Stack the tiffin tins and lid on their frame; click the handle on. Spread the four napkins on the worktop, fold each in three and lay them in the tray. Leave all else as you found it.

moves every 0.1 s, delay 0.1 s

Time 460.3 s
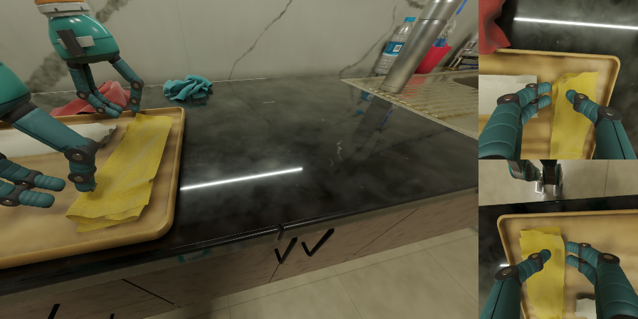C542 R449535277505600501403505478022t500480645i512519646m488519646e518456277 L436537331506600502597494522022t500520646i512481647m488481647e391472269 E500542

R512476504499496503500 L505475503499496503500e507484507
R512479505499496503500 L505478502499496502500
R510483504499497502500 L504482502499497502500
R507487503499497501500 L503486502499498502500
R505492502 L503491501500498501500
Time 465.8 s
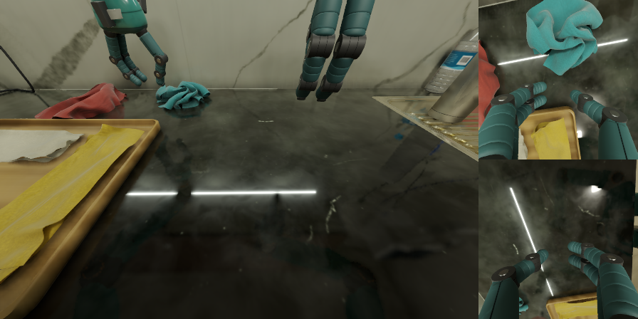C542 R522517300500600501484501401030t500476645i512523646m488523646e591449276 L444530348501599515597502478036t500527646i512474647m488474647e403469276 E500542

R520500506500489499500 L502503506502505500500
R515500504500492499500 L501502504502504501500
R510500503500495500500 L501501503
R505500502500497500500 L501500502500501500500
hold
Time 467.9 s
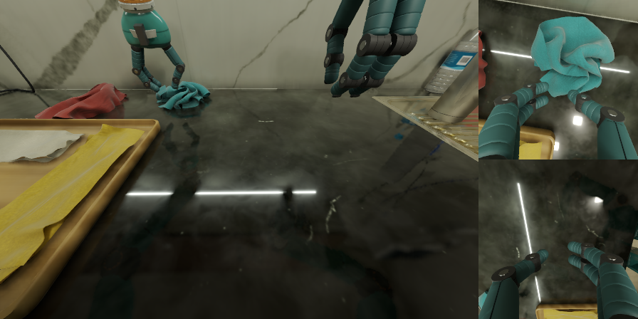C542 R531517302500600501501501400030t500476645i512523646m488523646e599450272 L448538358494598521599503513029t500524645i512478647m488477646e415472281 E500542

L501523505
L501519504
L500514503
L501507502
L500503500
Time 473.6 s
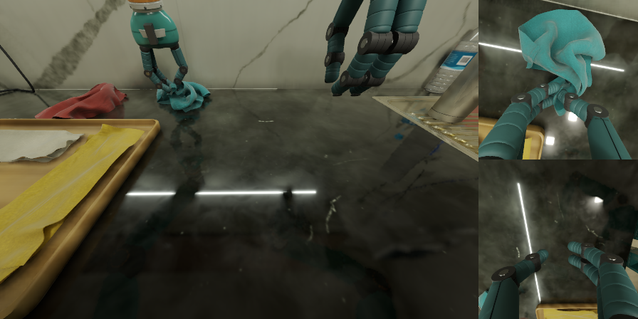C542 R531516302500600501501501400030t500476645i512523646m488523646e599450272 L453537357497599517599500515000t500506646i512495648m488488646e419473282 E500542

L505490497
L507485495499501500500
L509480494498501500500
L512474493498501500500
L514470491498501500500
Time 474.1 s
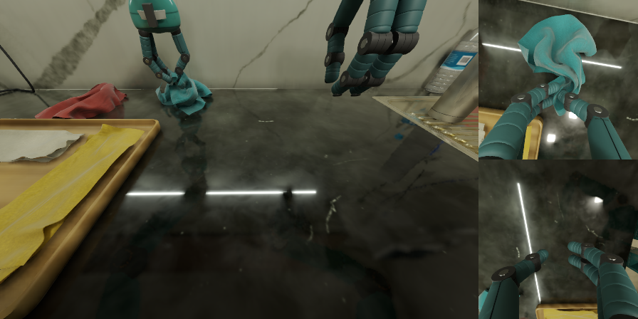C542 R531516302500600501501501400030t500476645i512523646m488523646e599450272 L456529355498599516599500513000t500506646i512495648m488488646e419469282 E500542

L515468490498502499500
L515468490498502499500
L515469491498501500500
L517469490498502500500
L518471488497502500500
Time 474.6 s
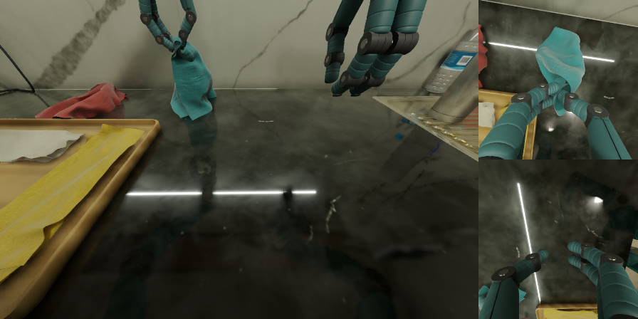C542 R531516302500600501501501400030t500476645i512523646m488523646e599450272 L465511350499599512599500510000t500506646i512495648m488488646e421460283 E500542

L518473487497502500500
L520475485497502500500
L521476483497503500500
L522478482497503500500
L522478481497502500500
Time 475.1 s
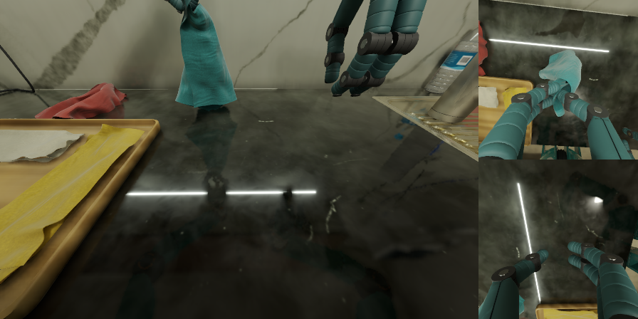C542 R531516302500600501501501400030t500476645i512523646m488523646e599450272 L476496342500600507600500505000t500506646i512495648m488488646e427452283 E500542

L523479480496502500500
L522479481497503500500
L519482484497503500500
L516485486497502500500e510486498
L512489490e507487497
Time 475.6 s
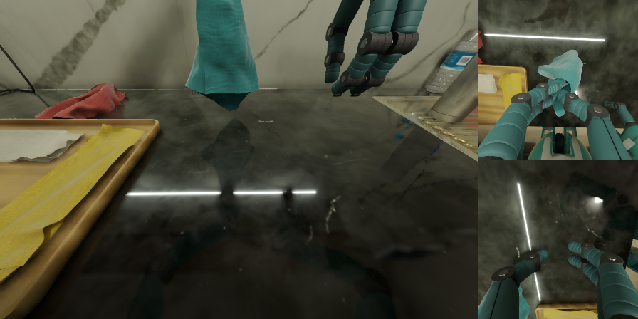C542 R531516302500600501501501400030t500476645i512523646m488523646e599450272 L488485332500600501600500501000t500506646i512495648m488488646e434446283 E500542

L508492493499501500500
hold
L501500499
hold
hold
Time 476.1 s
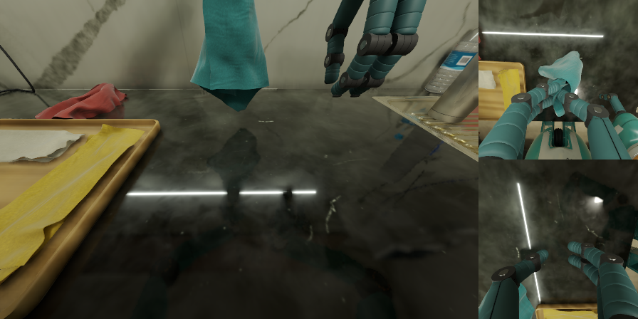C542 R531517302500600501501501400030t500476645i512523646m488523646e599450272 L491483329500600500600500500000t500506646i512495648m488488646e436443282 E500542

hold
hold
L500500501
L500499502
hold
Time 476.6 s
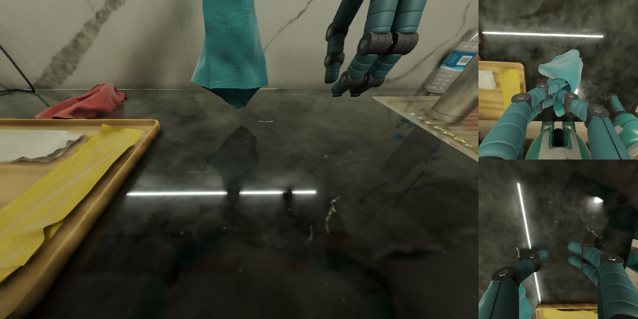C542 R531516302500600501501501400030t500476645i512523646m488523646e599450272 L491482330500600500600500500000t500506646i512495648m488488646e436443282 E500542

hold
hold
hold
hold
hold
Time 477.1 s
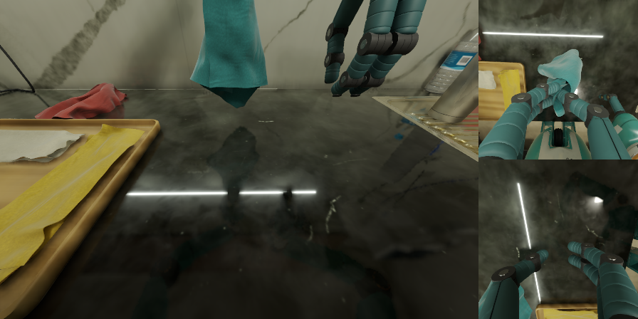C542 R531516302500600501501501400030t500476645i512523646m488523646e599450272 L491482330500600500600500500000t500506646i512495648m488488646e437442282 E500542

hold
hold
hold
hold
hold
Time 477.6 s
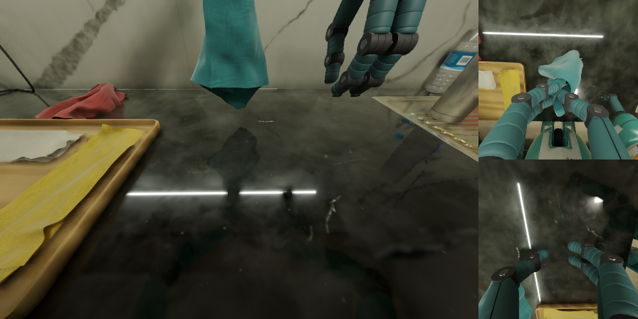C542 R531516302500600501501501400030t500476645i512523646m488523646e599450272 L491482330500600500600500500000t500506646i512495648m488488646e437442282 E500542

hold
hold
hold
hold
hold
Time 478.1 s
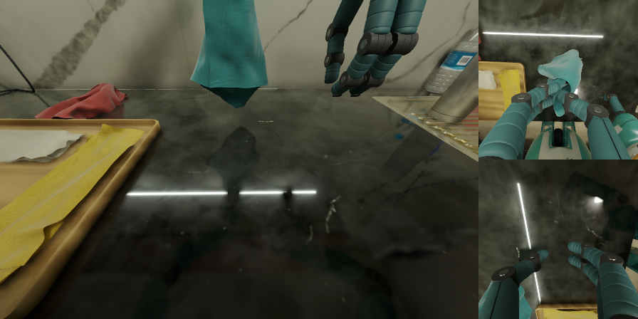C542 R531516302500600501501501400030t500476645i512523646m488523646e599450272 L491482330500600500600500500000t500506646i512495648m488488646e437442282 E500542

hold
hold
hold
hold
hold
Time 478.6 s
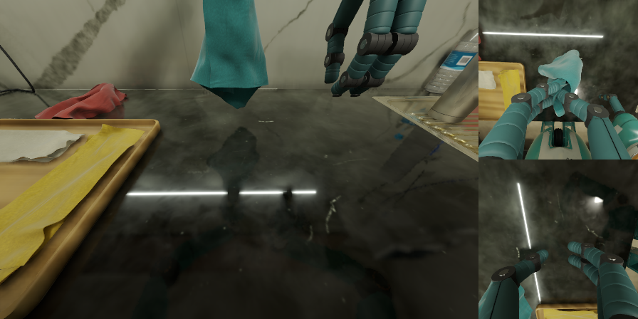C542 R531516302500600501501501400030t500476645i512523646m488523646e599450272 L491482330500600500600500500000t500506646i512495648m488488646e437442282 E500542

hold
hold
R500498500 L501499499500501500500
R501496500501500500500 L502499498500503500500
R502497500 L503500497500505500500
R502499500 L505500496500507500500
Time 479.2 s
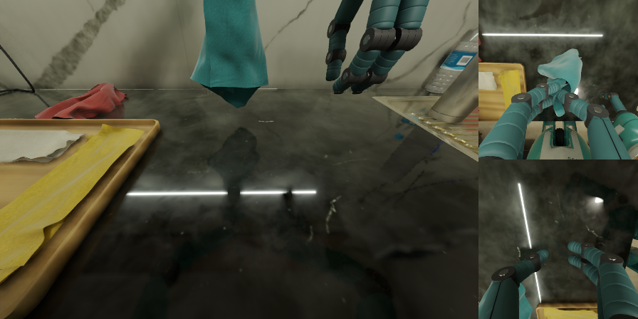C542 R532515302500600502501502400030t500476645i512523646m488523646e599449272 L491482329500600500600500497000t500506645i512495648m488488646e437442282 E500542

R502500500 L506500495500509500500
R503500499 L507500495500510500500
R503501499 L507500494500510500500
R503501500 L507500494500510500500e501496499
R503500500 L507500494500511500500t500478488e501492498
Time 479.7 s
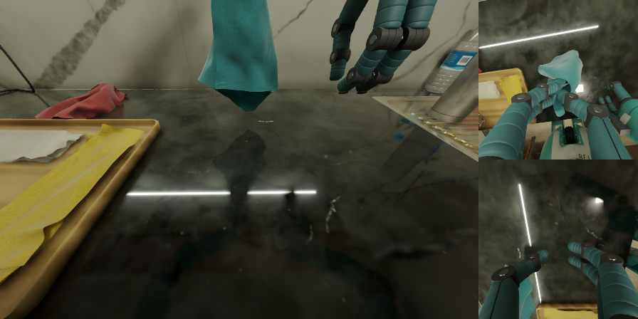C542 R533516302500600502501502400030t500476645i512523646m488523646e601449271 L495482326500600500598500479000t500506645i512495648m488488646e438442282 E500542

R503500499 L507500494500511500500e502494498
R503500499 L507499494500510500500
R503500500 L507500494500510500500
R503501500 L507501494500511500500
R503501500 L507500494500511500500
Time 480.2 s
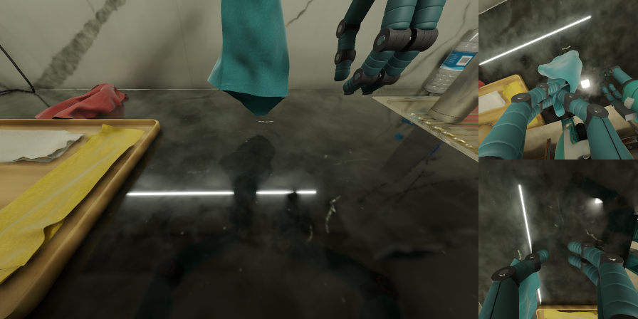C542 R535516302500600502501502400030t500476645i512523646m488523646e602449270 L499482323500600500592500460000t500506645i512495648m488488646e439440281 E500542

R503500499 L507500494500510500500
R503500499 L507500494500510500500
R503500500 L507500494500511500500
R503500500 L507499494500511500500
R503500499 L507499494500510500500
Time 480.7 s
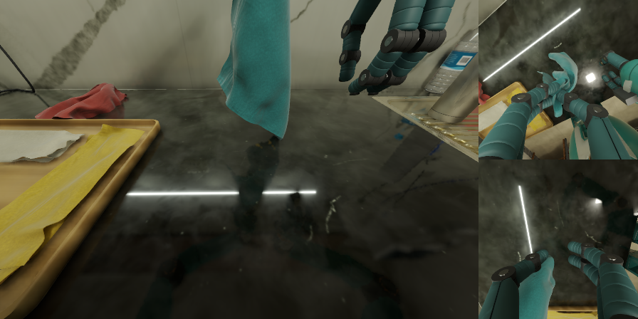C542 R536516302500600502501502400030t500476645i512523646m488523646e603449269 L503482320500600500581500442000t500505645i512495648m488488646e441440281 E500542

R503501499 L507500494500510500500
R503501500 L506501494500510500500
R503500500 L505501494500511500500
R502500499 L503501494500511500500
R502500499 L502501494500510500500
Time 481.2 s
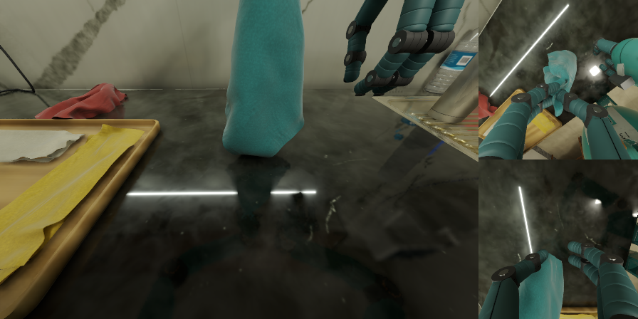C542 R538516301500600502501502400030t500476645i512523646m488523646e605449268 L506482317500600500568500427000t500505645i512495648m488488646e442440281 E500542

R503500500 L502501494500510500500
R503500500 L502501494499510500500
R503500500 L502501494499511500500
R503500500 L502501494500511500500
R503500499499500500500 L502501495500510500500
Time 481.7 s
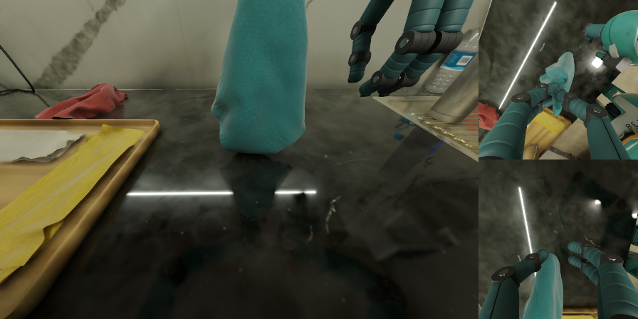C542 R539516301500600502501502400030t500476645i512523646m488523646e606449268 L507483313500600500554500416000t500505645i512494648m488488646e442441281 E500542

R503500499 L502501495500510500500
R503501500 L502502494500511500500
R503501500 L502502494500511500500
R503500500 L501501494500510500500e498495499
R503500499 L502501494500510500500e497491498
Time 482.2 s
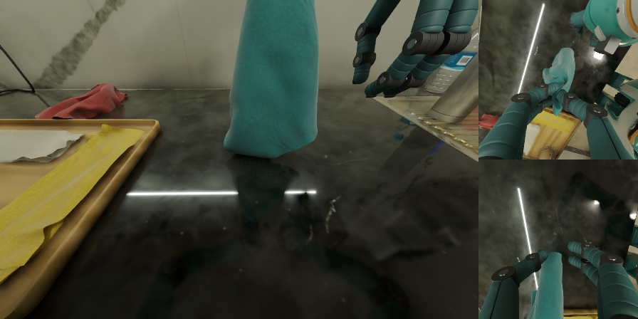C542 R541516301500600501501501400030t500476645i512523646m488523646e607450267 L509483310500600500535500406000t500504645i512494648m488488646e442442282 E500542

R503500499 L502501494500511500500e498494498
R503500500 L501502494500511500500
R503500500 L501502495500510500500
R503501499 L499505496500509500500
R503500499 L494509498500506500500
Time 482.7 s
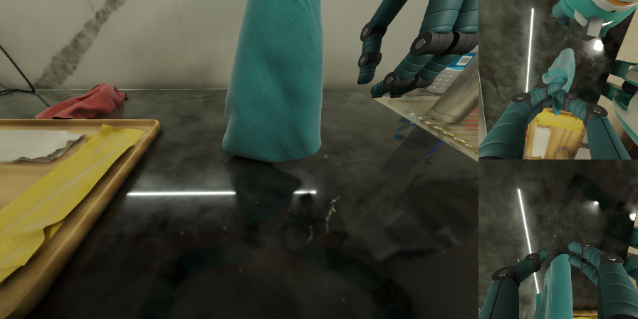C542 R543516301500600501501501400030t500476645i512523646m488523646e608450266 L509485307500600500514500401000t500504645i512494648m488487646e441440281 E500542

R503500500 L488514500500504500500
R502501500 L484519502
R502500500 L481521504
R503500499 L480522505
R503500499 L480523505
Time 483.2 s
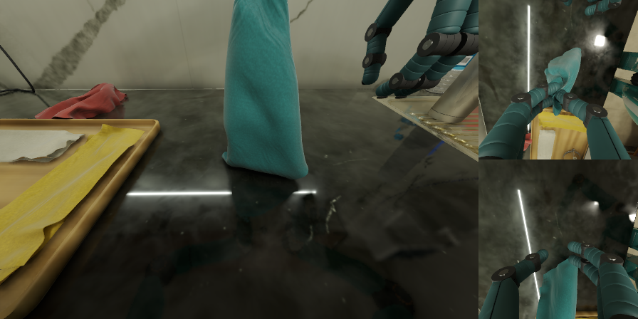C542 R544516300500600501501501400030t500476645i512523646m488523646e609450265 L501494308500600500509500400000t500504645i512494648m488488646e433445282 E500542

R503500500 L481523505
R503500500 L484522506
R503501499 L489519508
L495516509
R502500500 L499512508
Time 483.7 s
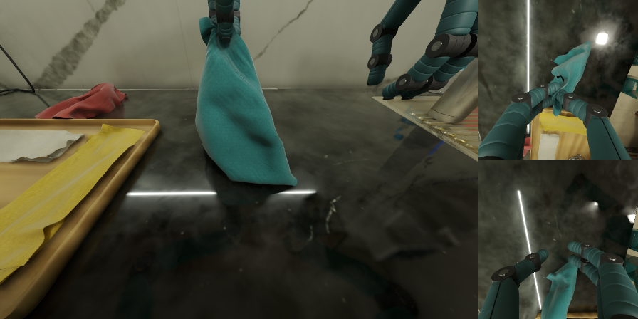C542 R546517300500600501501501400030t500476645i512523646m488523646e611450264 L493506311500600500509500400000t500504645i512494648m488488646e425452282 E500542

L501509506
L501505503
hold
hold
hold
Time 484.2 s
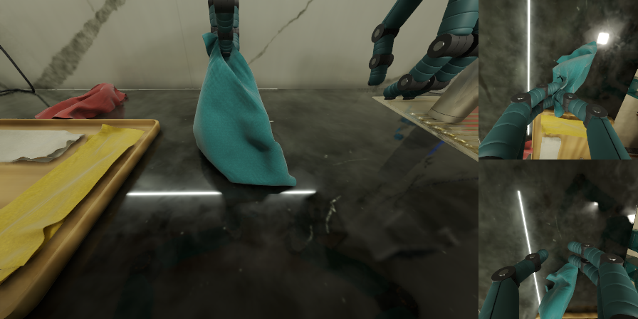C542 R546517300500600501501501400030t500476645i512523646m488523646e611450263 L493509313500600500509500400000t500504645i512494648m488489646e425454283 E500542

hold
hold
R500501500 L500499500
hold
L501499500
hold
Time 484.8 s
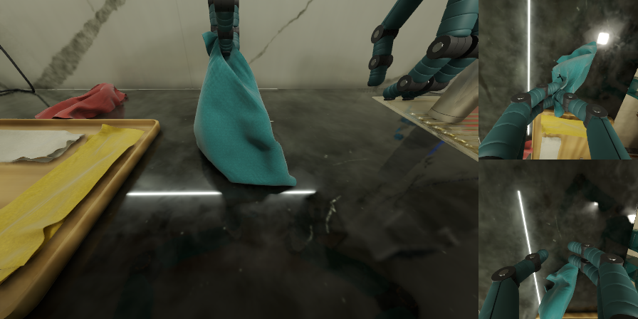C542 R546517300500600501501501400030t500476645i512523646m488523646e611450263 L493509313500600500509500400000t500504645i512494648m488489646e425454283 E500542

hold
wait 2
L502502502500499499500
L504505504
L506508506500499500500
L509509507500498500500
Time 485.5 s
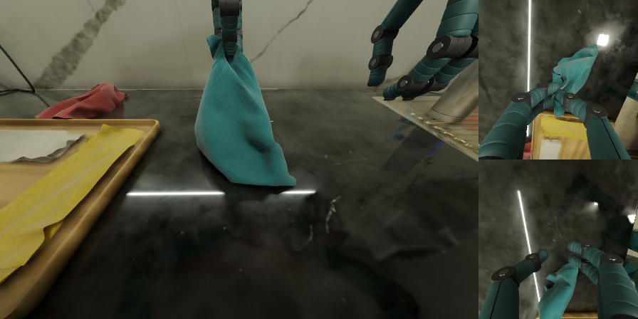C542 R546517300500600501501501400030t500476645i512523646m488523646e611450263 L494510314500600500510500401000t500504645i512494648m488489646e426455283 E500542

L512512509500497500500
L513514511500497500500
L514515512500497500500
L514515513500497500500
L513515513500497500500
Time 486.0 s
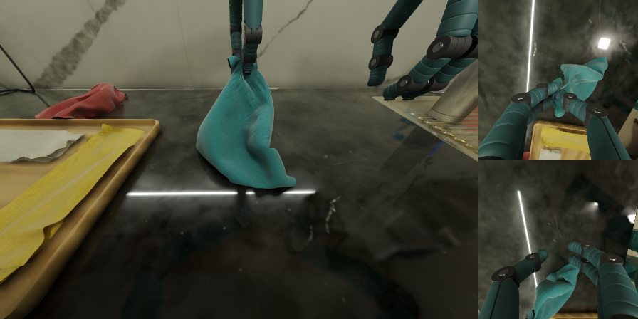C542 R546517300500600501501501400030t500476645i512523646m488523646e611450263 L501517320500600500516500401000t500504645i512494648m488489646e434458284 E500542

L512515513501497500500
L510515514501497499500
L509515516500497499500
L508515516500496500500
L508515515501496500500
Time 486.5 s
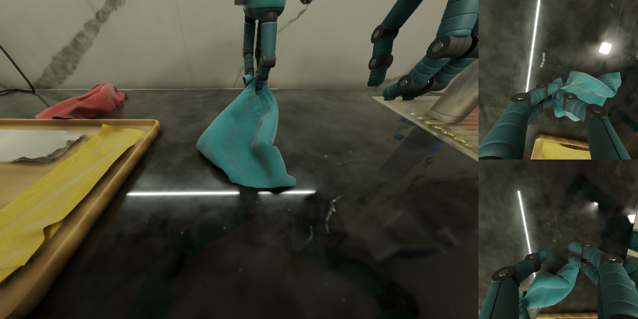C542 R546517300500600501501501400030t500476645i512523646m488523646e611450263 L507526328501600499521499402000t500504645i512494648m488489646e445463284 E500542

L507514514501497500500
L505512512500498500500
L503508509500498500500
L503506506
hold
